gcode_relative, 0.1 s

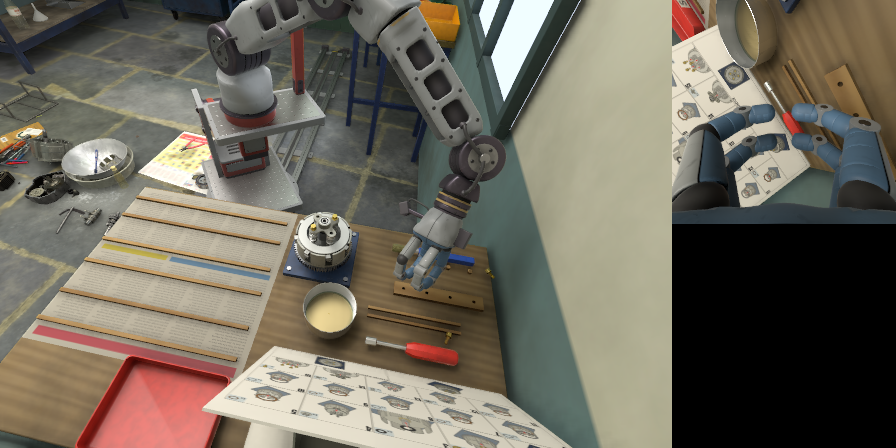R 1027 107 95, 35 -54 -76, -19 76 -62, 16, tips 19 -16 131, 18 16 131, -18 16 131, -18 -16 131. Camera 1223 -175 626, -56 31 -77, 43 90 5

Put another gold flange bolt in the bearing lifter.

G91 G1 X17.7 Y6.1 Z-7.9 A4.3 B-4.8 C-5.1 S15.8
